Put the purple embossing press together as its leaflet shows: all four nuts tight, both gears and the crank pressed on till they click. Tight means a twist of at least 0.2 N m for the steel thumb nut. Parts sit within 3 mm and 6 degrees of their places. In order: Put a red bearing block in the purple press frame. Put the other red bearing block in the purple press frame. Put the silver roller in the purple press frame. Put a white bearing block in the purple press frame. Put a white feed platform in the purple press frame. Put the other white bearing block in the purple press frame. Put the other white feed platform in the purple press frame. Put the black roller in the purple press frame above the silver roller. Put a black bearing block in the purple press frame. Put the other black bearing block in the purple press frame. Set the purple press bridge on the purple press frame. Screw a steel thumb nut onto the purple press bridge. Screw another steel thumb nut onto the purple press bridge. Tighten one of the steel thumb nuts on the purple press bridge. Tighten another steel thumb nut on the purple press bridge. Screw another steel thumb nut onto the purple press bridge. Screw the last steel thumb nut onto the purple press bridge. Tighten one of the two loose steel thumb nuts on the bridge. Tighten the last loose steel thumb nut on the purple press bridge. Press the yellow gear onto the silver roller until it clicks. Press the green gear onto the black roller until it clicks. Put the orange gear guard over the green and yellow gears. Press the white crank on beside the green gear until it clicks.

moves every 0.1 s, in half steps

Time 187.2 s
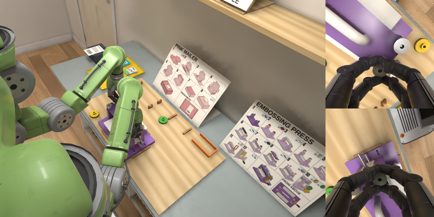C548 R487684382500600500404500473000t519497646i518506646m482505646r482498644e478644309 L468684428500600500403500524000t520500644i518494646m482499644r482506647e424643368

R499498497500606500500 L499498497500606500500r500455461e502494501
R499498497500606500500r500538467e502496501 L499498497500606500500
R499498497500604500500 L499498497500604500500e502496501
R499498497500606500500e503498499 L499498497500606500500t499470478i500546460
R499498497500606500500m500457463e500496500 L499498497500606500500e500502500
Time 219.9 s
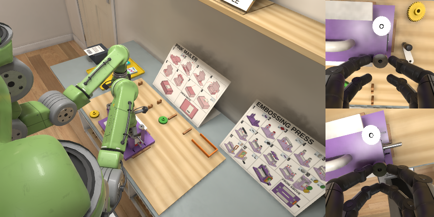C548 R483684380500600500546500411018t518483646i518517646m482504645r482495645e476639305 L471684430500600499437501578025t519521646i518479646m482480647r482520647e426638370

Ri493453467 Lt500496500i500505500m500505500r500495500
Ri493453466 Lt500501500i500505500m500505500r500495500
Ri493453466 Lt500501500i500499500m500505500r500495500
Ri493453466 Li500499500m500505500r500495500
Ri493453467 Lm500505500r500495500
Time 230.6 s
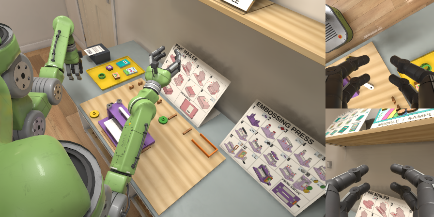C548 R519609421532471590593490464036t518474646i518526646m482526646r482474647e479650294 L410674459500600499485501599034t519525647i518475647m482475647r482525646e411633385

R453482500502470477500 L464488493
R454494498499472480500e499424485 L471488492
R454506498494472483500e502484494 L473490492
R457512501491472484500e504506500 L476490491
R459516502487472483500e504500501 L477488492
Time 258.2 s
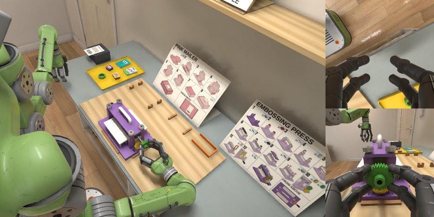C548 R503695372438506578578500562026t519479645i518521645m482520645r482479645e470679298 L384694475500600499485501599034t519525647i518475647m482475647r482525646e392654402

R489500513t498521491i502468485m502470486r502532485
R490500511i502468485m502470486r502531485
Ri502468485m502470486r502531486
R498498499499502502500i502468485m502470486r502531486
Ri502468485m502470486r502531485
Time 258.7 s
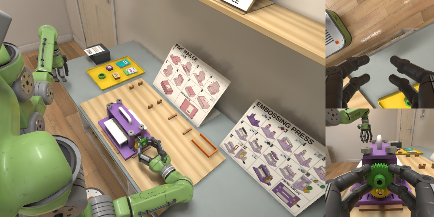C548 R501696375438505578578501562026t519479645i518521645m482520645r482479645e469680298 L384694475500600499485501599034t519525647i518475647m482475647r482525646e392654402

Ri502468485m502470486r502532485
Ri502468485m502470486r502531485
R495498502i502468485m502470486r502531485
R487498512i502468485m502470486r502531485
R480498520i502468485m502470486r502532485
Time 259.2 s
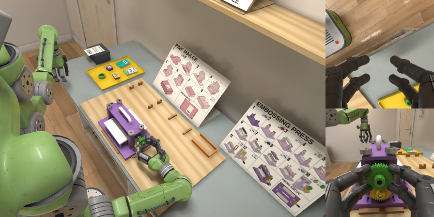C548 R499696377438505578579501562026t519479645i518521645m482520645r482479645e468680298 L384694475500600499485501599034t519525647i518475647m482475647r482525646e392654402

R479498522i502468485m502470486r502531485
R482498521i502468485m502470486r502531485
R483498517i502468485m502470486r502531485
R486498514i502468485m502470486r502531485
R486498514i502468485m502469486r502531486
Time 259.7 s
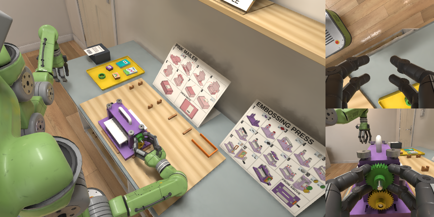C548 R496696381438505579579501562026t519479645i518521645m482520645r482479645e467680298 L384693474500600500485500599034t519525647i518475647m482475647r482525646e392654402

R484498515i502467484m502469485r502532485
R480498518
hold
R483498517t499522491m500468485
R487498512t499523490i500466484m500467484r500534484
R496498500
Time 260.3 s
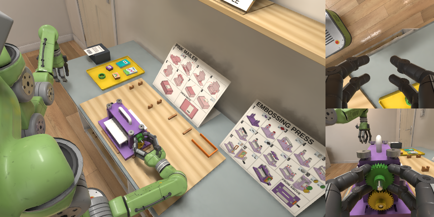C548 R496696381438505579579501562026t519479645i518521645m482520645r482479645e466681298 L384693474500600500485500599034t519525647i518475647m482475647r482525646e392654402

R503496492
R507496488
R507498488
R506498489
hold
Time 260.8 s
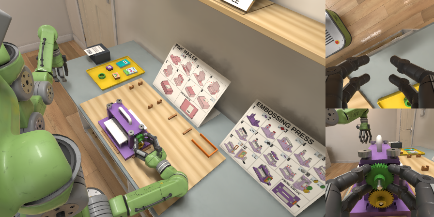C548 R497696380438505578578501562026t519479645i518521645m482520645r482479645e467680298 L383694475500600499485501599034t519525647i518475647m482475647r482525646e392654402

Rt499522491i500467485m500468485r500533484
hold
R501498496t499511496i500483494m500483494r500518494
R498498499t499500500i500499500m500499500r500501500
R497498501t500499500i500501500m500501500r500499500
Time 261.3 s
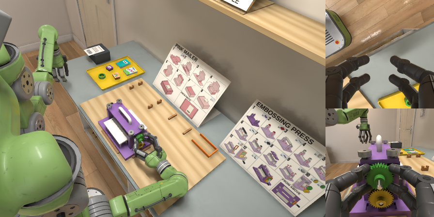C548 R497696380438505579579501562029t519477646i518523646m482522646r482477646e467680298 L384694475500600499485501599034t519525647i518475647m482475647r482525646e392654402

Rt500499500i500501500m500501500r500499500
R497498501t500499499i500501499m500501499r500499499
Rt500498500i500502500m500502500r500498500
Rt499490500i500509500m500510500r500490500
Rt499485501i500515501m500515501r500485501
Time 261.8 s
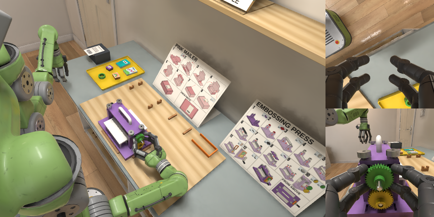C548 R497695380438505579579501562042t519470646i518529646m482529646r482471646e467680298 L384694475500600499485501599034t519525647i518475647m482475647r482525646e392654402

Rt499490501i500511501
Ri500505501m500506501r500495501
Rm500501500
Rr500501500
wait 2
R512502491504496482500t500496500i500504500m500504500r500496500
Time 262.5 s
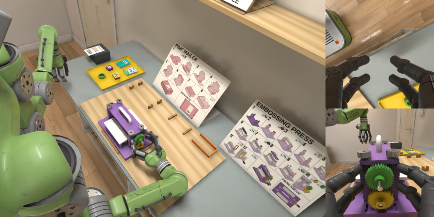C548 R497696380438506578578500562058t518463647i518537647m482537646r482463647e467680298 L384694475500600499485501599034t519525647i518475647m482475647r482525646e392654402

R528506489509492463500t500490500i500510500m500509500r500490500
R549510495514484445500t500491500m500509500r500491500
R565516503516478433500
R573514510518470428500
R576510513520466428500
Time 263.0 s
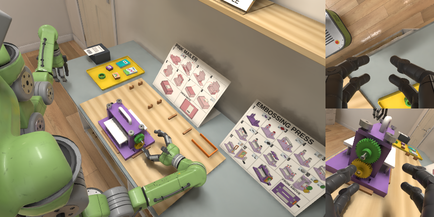C548 R512700381433530568551452571077t518454647i518546647m482546646r482454647e482678304 L384694475500600499485501599034t519525647i518475647m482475647r482525646e392654402

R579504516521462431500
R579502516521458431500
R579496518520456433500
R577494518520454435500
R577490518519452437500
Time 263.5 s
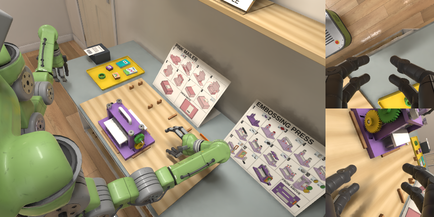C548 R534701385435558549482426565077t518453647i518546647m482546646r482454647e504668317 L384694475500600499485501599034t519525647i518475647m482475647r482525646e392654402

R575488517519448437500
R573486516518446439500e550448544
R572486514515446442500
R571486511513444441500
R569488508512442443500
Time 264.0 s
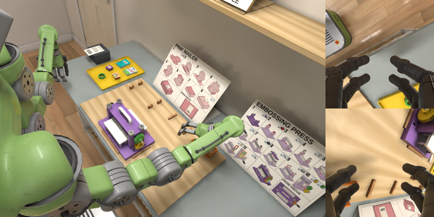C548 R554698389453582531421445526077t518453647i518546647m482546646r482454647e517656329 L384694475500600499485501599034t519525647i518475647m482475647r482525646e392654402

R566492505508440443500
R566496501505438444500
R565502496500436447500
R562510493497436450500
R555524488491434454500
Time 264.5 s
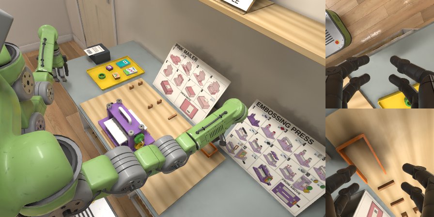C548 R573700388481597512406486470077t518453647i518547647m482546646r482454647e521649336 L384694475500600499485501599034t519525647i518475647m482475647r482525646e392654402

R550538484488434457500
R535548487486446467500
R519550490489460479500
R507534494493478489500
hold
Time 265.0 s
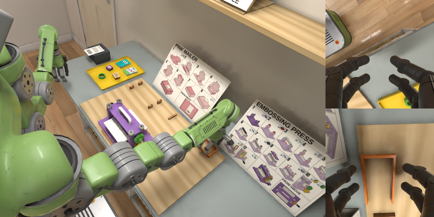C548 R580709386499600499422499437077t518453647i518547647m482546646r482454647e519649340 L384694475500600499485501599034t519525647i518475647m482475647r482525646e392654402

hold
R497500497501502498500
hold
hold
R500510500
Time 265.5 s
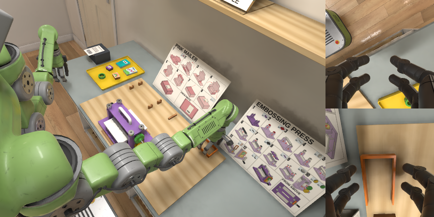C548 R580710386500600500422500438077t518453647i518547647m482546646r482454647e518650339 L384694475500600499485501599034t519525647i518475647m482475647r482525646e392654402

R500522500
R498524499501500498500
R499522497
R499514497
hold
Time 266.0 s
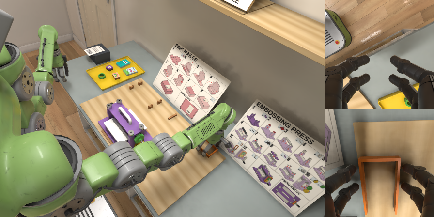C548 R580716387500600500422500438077t518453647i518547647m482546646r482454647e518650340 L384694475500600499485501599034t519525647i518475647m482475647r482525646e392654402

hold
hold
R497500497t500505500i500495500m500495500r500505500
R497502497i500490500r500510500
Rt500505500i500496500m500495500r500505500
Rt500505500i500495500m500495500r500505500
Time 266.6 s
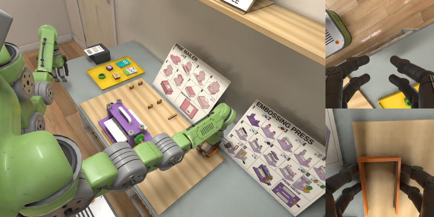C548 R580716387500600500422500438067t518459647i518541647m482542646r482460647e518650340 L384694475500600499485501599034t519525647i518475647m482475647r482525646e392654402

Rt500505500i500495500m500495500r500503500
Rt500503500i500494500m500495500r500506500
Rt500516497i500475495m500475495r500525494
R501496498502502501500t500529492i500458486m500458486r500542485
R501476496505510504500t500531490i500456484m500456484r500546482
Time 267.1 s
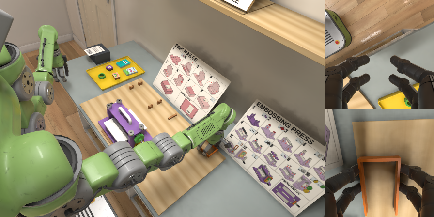C548 R580715387499600500421500439059t518462646i518538646m482538646r482463646e518650340 L384694475500600499485501599034t519525647i518475647m482475647r482525646e392654402

R501452496508520507500t500526493i500463489m500463489r500539487
R505442498512532513500t500521495i500469492m500468492r500533491
R507446498515542518500t500518497i500473494m500473494r500528493
R508454496514548520500t500515497i500476495m500476495r500525494
R503464497513548524500t500514498i500478496m500478496r500523495
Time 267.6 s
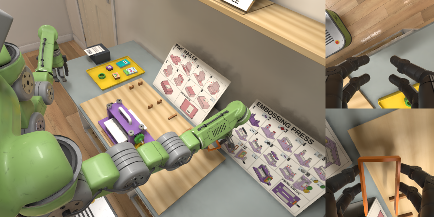C548 R582703387490599512406494465060t518462646i518538646m482538646r482463646e524644337 L384694475500600499485501599034t519525647i518475647m482475647r482525646e392654402

R500470496512548526500t500513498i500480497m500479497r500522496
R494474493511546528500
R488480491510546529500i500480496m500479496r500521496
R486480493509546529500
R480484491506544530500
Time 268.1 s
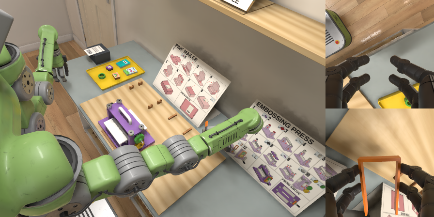C548 R580697387474592529404471507060t518462646i518539647m482539646r482462646e528640332 L384694475500600499485501599034t519525647i518475647m482475647r482525646e392654402

R476488489505542534500
R471490487504542536500
R466492488503542537500e493538474
R462494486501540539500e488542474
R460494487501538539500e487542476
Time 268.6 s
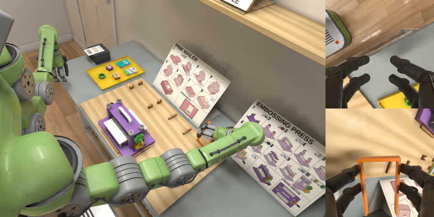C548 R571694385460580545431441542060t518462646i518539647m482539646r482462646e527649325 L384694475500600499485501599034t519525647i518475647m482475647r482525646e392654402

R456494486500538540500e484544475
R452496485497536542500
R449498483497534544500
R445498482496532545500
R442500483495532547500
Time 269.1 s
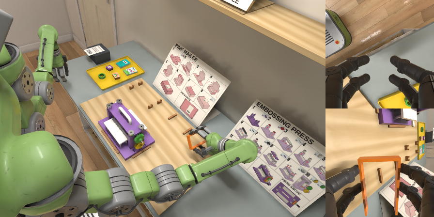C548 R560693382450566557470426560060t518462646i518539647m482539646r482462646e519662318 L384694475500600499485501599034t519525647i518475647m482475647r482525646e392654402

R440500484494530547500
R436500483494528547500
R432500481493526549500
R430502483494524551500 Le500510506
R430502483492522550500
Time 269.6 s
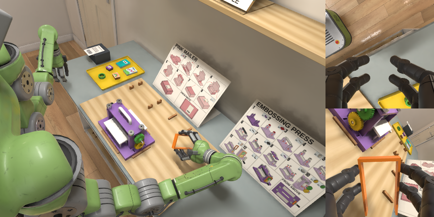C548 R541693377442545568524429567060t518462646i518539647m482539646r482462646e506673310 L384694475500600499485501599034t519525647i518475647m482475647r482525646e392655402

R425502483492520550500
R423502484491518552500
R423504484491516552500
R422502486491516552500
R419502487491512554500
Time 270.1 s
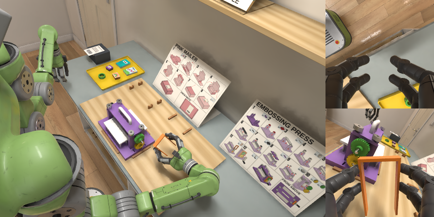C548 R520693374439523576563457564060t518462646i518539647m482539646r482462646e487681303 L384694475500600499485501599034t519525647i518475647m482475647r482525646e392656403

R421502488491510554500
R424502491489508553500
R429500497490506552500
R447500504492502544500
R466502507496500535500
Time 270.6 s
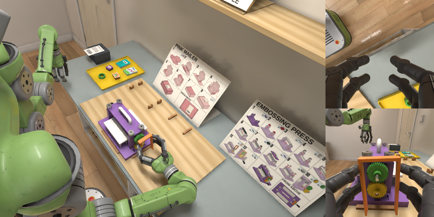C548 R504692373438505578578493562060t518462646i518539647m482539646r482462646e470685298 L384694475500600499485501599034t519525647i518475647m482475647r482525646e392656403

R484502503498500518500
R494500500500500506500
hold
hold
R490502511505500504500
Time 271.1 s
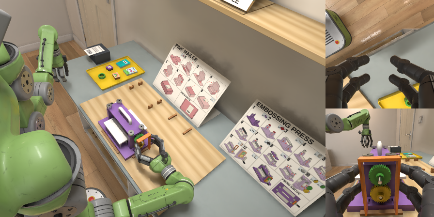C548 R501692374438499578578500562060t518462646i518539647m482539646r482462646e469685298 L384694475500600499485501599034t519525647i518475647m482475647r482525646e392656403

R482502525510500508500
R481502527512500509500
R487504519512502509500
R491508507
R496508500504500501500
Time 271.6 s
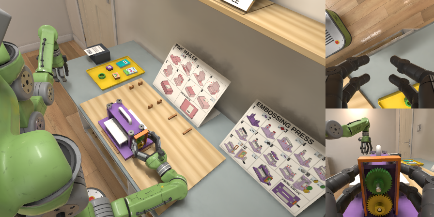C548 R498694379439489578579500562060t518462646i518539647m482539646r482462646e468687298 L384694475500600499485501599034t519525647i518475647m482475647r482525646e392656403

R497506497
R498504495500500500500
R496502494
R496502494
R496500492
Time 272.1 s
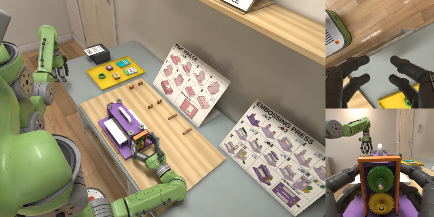C548 R497694379438489578578500562060t518462646i518539647m482539646r482462646e467687298 L384694475500600499485501599034t519525647i518475647m482475647r482525646e392656403

hold
R502500494
R507500494
R507500494498500499500
R503498497496500499500
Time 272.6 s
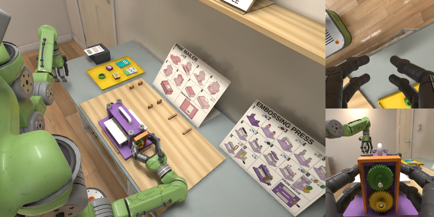C548 R498695378438489578578500562060t518462646i518538646m482539646r482462647e468687298 L384694475500600499485501599034t519525647i518475647m482475647r482525646e392656403

R498498499493500495500
R495498502490500492500
R493502506490500492500
R493504506492500493500
R494506504
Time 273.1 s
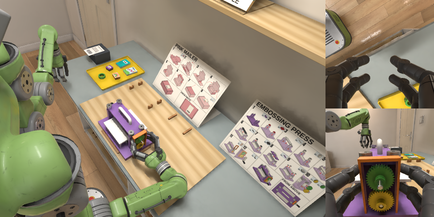C548 R497695380438498578578500562060t518462646i518538646m482539646r482462646e467686298 L384694475500600499485501599034t519525647i518475647m482475647r482525646e392656403

R497508503
R497506501498500499500
hold
R499500497
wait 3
R500500496t500507499i500490499m500489499r500511499
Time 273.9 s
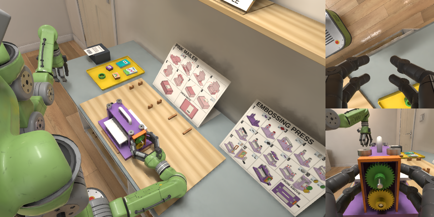C548 R496697380438499578578501562060t518462646i518538646m482539646r482462646e467686298 L384694475500600499485501599034t519525647i518475647m482475647r482525646e392656403

R502500494t499500500i500499500m500499500r500501500
R502500494t500499500i500501500m500501500r500499500
Rt500499500i500501500m500501500r500499500
Rt500498500i500502500m500502500r500498500
Rt500497500i500502500m500502500r500498500
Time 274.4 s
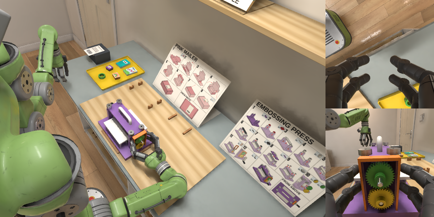C548 R497697380438499578578501562065t518460646i518541647m482541647r482460647e467686298 L384694475500600499485501599034t519525647i518475647m482475647r482525646e392656403

Rt500492500i500508500m500508500r500492500
Ri500507500m500507500r500492500
hold
hold
hold
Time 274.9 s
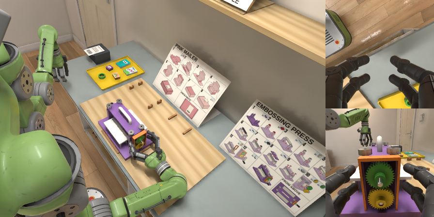C548 R497697380438499578578501562080t518452646i518548647m482548647r482452647e467686298 L384694475500600499485501599034t519525647i518475647m482475647r482525646e392656403

R501498496
R502498494
hold
R502500494
R515496482
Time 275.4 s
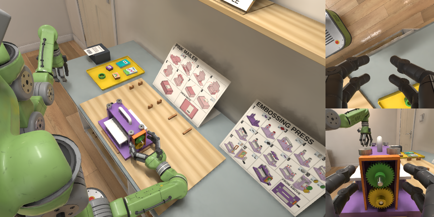C548 R497697379438499578578501562080t518452646i518548647m482548647r482452647e467686298 L384694475500600499485501599034t519525647i518475647m482475647r482525646e392656403

R531488469
R546464474
R553440490498500499500
R550420514497500497500
R540416536492500497500
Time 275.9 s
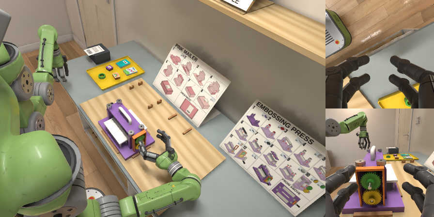C548 R509685376438501579579501562080t518452646i518548647m482548647r482452647e475683300 L384694475500600499485501599034t519525647i518475647m482475647r482525646e392656403

R518420560478502496500
R500432577461506496500
R479452586446510495500
R465472589441514493500
R456490590439518492500
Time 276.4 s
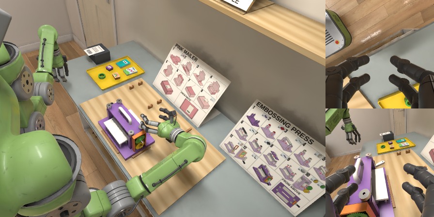C548 R508671397443533575582520554080t518452646i518548647m482548647r482452647e482675310 L384694475500600499485501599034t519525647i518475647m482475647r482525646e392656403

R452500591439522492500
R449510592439526492500
R449518592441528491500
R450524595445530488500
R452528595445534486500e483454598
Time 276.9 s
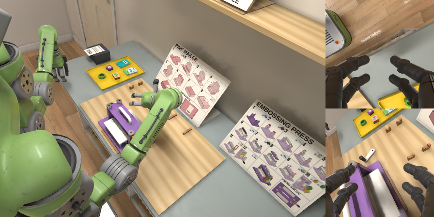C548 R495676422462573556592534519080t518452646i518548647m482549647r482452647e481663329 L384694475500600500485500599034t519525647i518475647m482475647r482525646e392656403

R457534593448536485500e478452607
R462540592449538481500
R469550589453540478500
R478560577459538479500
R486562550471528481500
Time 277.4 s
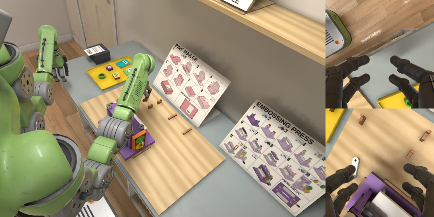C548 R487689446489596524595518474080t518452646i518548647m482549647r482452647e475647358 L384694475500600500485500599034t519525647i518475647m482475647r482525646e392656402

R491554524482520485500
R499534504491510490500
R500512496
hold
hold
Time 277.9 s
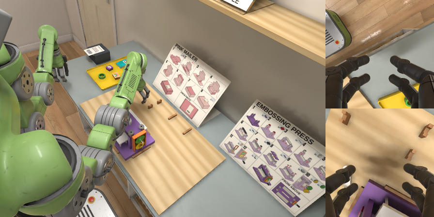C548 R486696449497599516593508464080t518452646i518548647m482549647r482452647e472643364 L384694475500600500485500599034t519525647i518475647m482475647r482525646e392656402

hold
hold
R501502498
hold
hold
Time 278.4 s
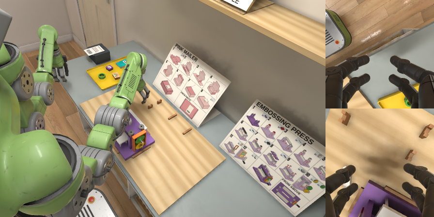C548 R486697449498599516593508464080t518452646i518548647m482549647r482452647e472643364 L384694475500600499485501599034t519525647i518475647m482475647r482525646e392656402

hold
B500504500
B500514500
B501525499
B501531499
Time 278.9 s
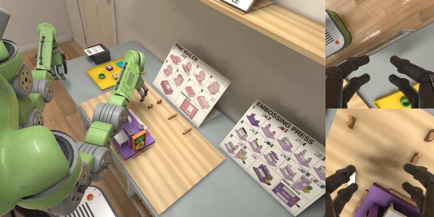C548 R484696452497599517593509464080t518452646i518548647m482549647r482452647e469643368 L381693478500600500485500599034t519525647i518475647m482475647r482525646e389656407

B501528500
B500518500
hold
hold
hold
